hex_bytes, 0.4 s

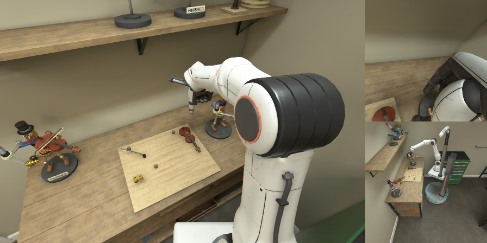R 61 564 676, -9 100 3, 35 1 94, 30, tips 21 31 177, 22 102 178, 9 62 105, -14 57 94, -30 55 85. Base. Head 0 45. Camera 803, 0 71 71, 100 0 0

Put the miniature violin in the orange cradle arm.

7C96BDB99778850C5CC7C800800800800800800800800800800800800800800800800800800800800
